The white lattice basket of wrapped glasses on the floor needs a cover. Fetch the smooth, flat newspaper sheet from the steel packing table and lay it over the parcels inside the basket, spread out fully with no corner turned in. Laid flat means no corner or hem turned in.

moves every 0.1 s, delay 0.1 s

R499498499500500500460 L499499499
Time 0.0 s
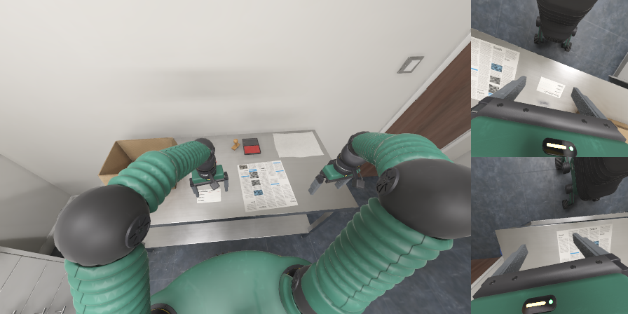C551 R587655334500600500402500478110e555547274 L471662334500600500402500478110e455554268

R497500499500498500460
R493504500500494500460
R489508500500490500460
R485511501500487500472
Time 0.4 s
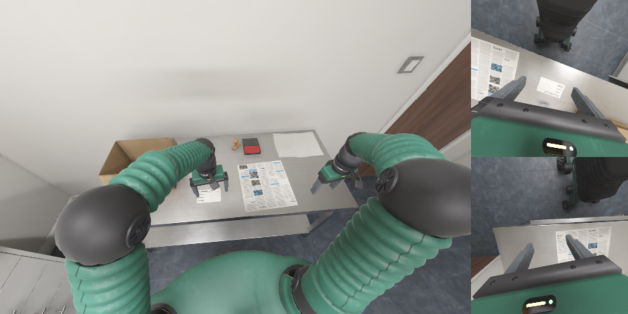C551 R585657334500600500405500470063e555547275 L471662334500600500402500478110e455554268

R482513502500485500500
R480515503501482500500
R480516503501481500500
R480516502500481500500
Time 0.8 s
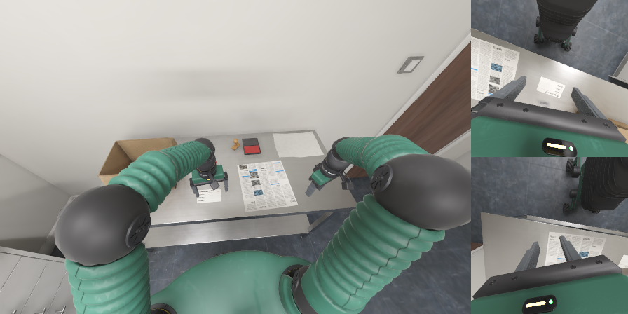C551 R577664336500600500415500447050e555548277 L471662334500600500402500478110e455554268

R479515502500481500500
R479515503501481500500
R479516503501481500500
R479516502500482500500
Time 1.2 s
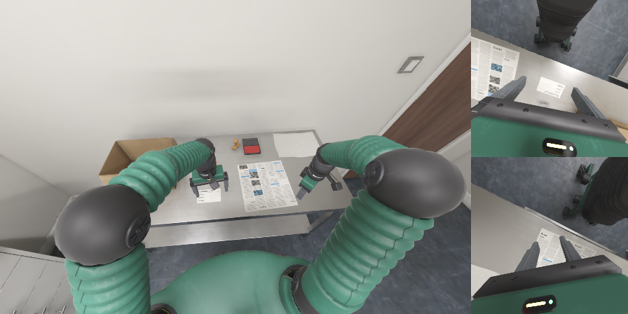C551 R569671337500600500434500425050e555550281 L471662334500600500402500478110e456554268

R479516502500482500500
R479516503501481500500
R479516503501481500500
R480516502500481500500
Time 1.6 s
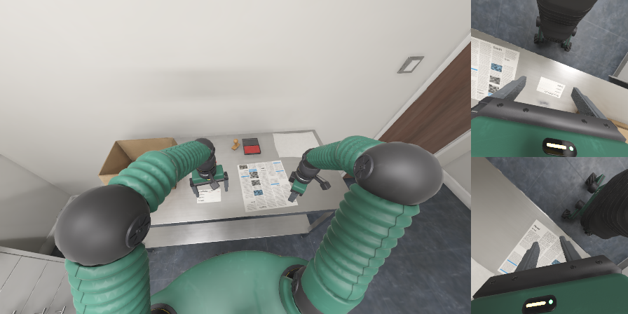C551 R560679339500600500457500410050e554552287 L471662334500600500402500478110e456554268

R479516502500481500500
R479516503501481500500
R479516503501482500500
R479516502500482500500
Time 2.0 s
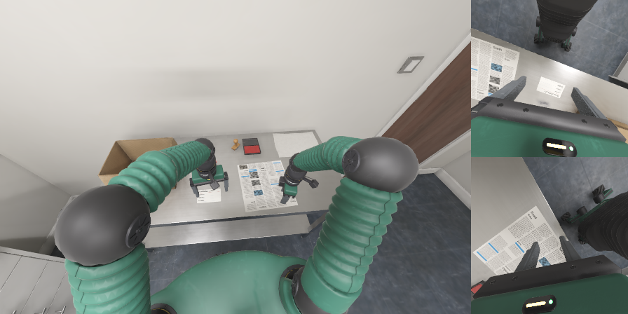C551 R551687340500600500484500401050e554556293 L471662334500600500402500478110e456554268

R480518502500481500500
R482520503501481500500
R486523502501485500500
R490525501501492500500
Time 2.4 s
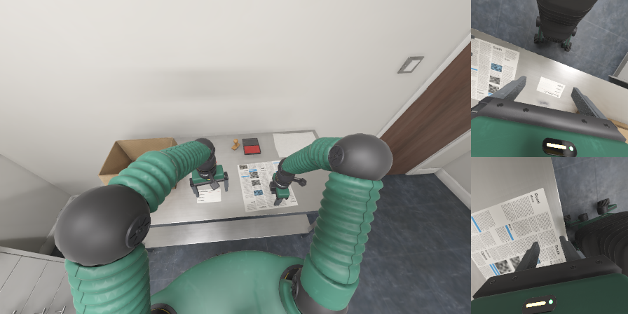C551 R544697342500600500511500401050e552562301 L471662334500600500402500478110e456554268

R494524500501497500500
R497521499
R498513499
R499504499500500500500
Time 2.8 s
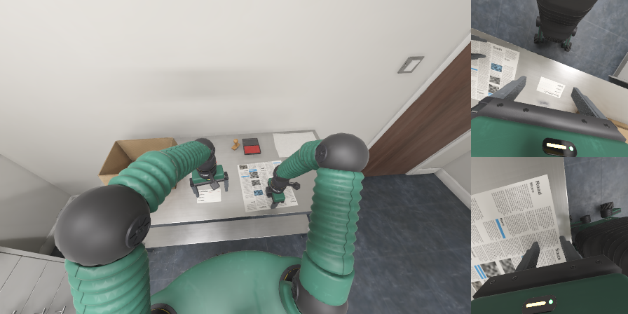C551 R542706342500600500514500401050e551568307 L471662334500600500402500478110e456554268

hold
hold
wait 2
R499497499
R499497498
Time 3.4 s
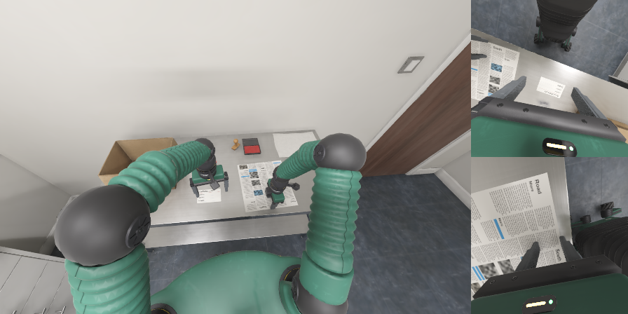C551 R542706342500600500514500401050e551568307 L471662334500600500402500478110e456554268

hold
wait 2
R500499500
R500501501
R500502502
